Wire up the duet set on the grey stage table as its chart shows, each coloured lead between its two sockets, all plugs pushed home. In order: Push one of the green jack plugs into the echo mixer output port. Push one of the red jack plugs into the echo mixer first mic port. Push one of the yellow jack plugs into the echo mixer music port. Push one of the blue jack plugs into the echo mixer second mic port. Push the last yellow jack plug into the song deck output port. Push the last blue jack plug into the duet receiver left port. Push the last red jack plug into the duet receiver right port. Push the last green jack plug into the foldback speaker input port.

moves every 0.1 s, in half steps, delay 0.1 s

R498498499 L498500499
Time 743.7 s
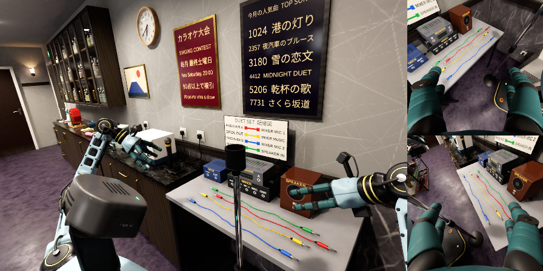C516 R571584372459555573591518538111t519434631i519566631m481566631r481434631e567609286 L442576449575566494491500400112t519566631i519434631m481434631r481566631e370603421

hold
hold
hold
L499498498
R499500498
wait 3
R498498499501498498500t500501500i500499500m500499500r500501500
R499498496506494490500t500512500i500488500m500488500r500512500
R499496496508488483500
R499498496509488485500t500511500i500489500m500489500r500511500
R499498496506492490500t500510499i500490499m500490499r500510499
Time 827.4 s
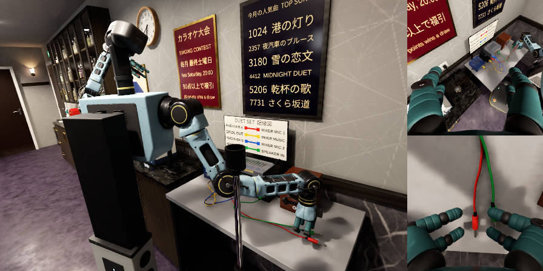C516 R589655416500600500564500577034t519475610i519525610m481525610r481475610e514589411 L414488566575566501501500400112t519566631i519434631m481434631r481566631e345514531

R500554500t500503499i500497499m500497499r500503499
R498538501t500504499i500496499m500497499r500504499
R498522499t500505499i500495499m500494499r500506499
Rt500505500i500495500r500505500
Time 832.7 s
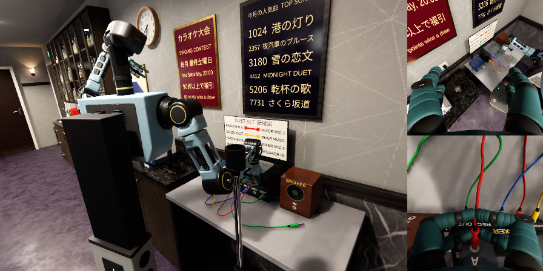C516 R554637478500600501426500568000t519495608i519506607m481511607r481489608e509592417 L413488566575566501501500400112t519566631i519434631m481434631r481566631e345514532

R507500504
R502500499
R499500498e492504502
R499500496
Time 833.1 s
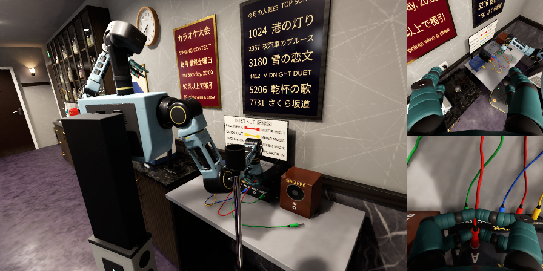C516 R555637479501600501426500568000t519495608i519506607m481511607r481489608e509592418 L413488566575566501501500400112t519566631i519434631m481434631r481566631e345514532

hold
hold
hold
Rm500481483
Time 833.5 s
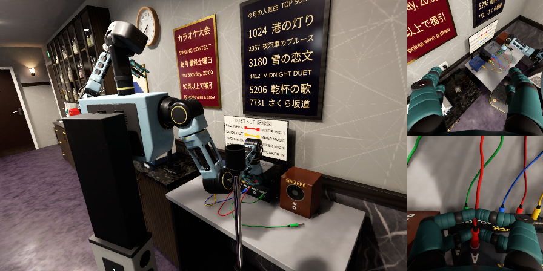C516 R555637479501600501426500568000t519495608i519506607m481511607r481489608e508592418 L413488566575566501501500400112t519566631i519434631m481434631r481566631e345514532

R500500500t500507492i500487488m500486489r500514488
Rt500496498i500501497m500498497r500503496
Rt500487501i500512502m500507502r500493501
Rt500486502i500514502m500509502r500492501
Ri500513503m500509502r500492502
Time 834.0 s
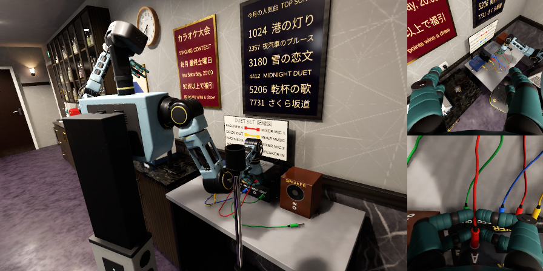C516 R555637479500600501426500568007t519487608i519511607m481514607r481486608e509592418 L413488566575566501501500400112t519566631i519434631m481434631r481566631e345514532

Rt500495501i500506501m500505501r500495501
Rt500499500m500501500r500498500
hold
Rm500499500r500501500
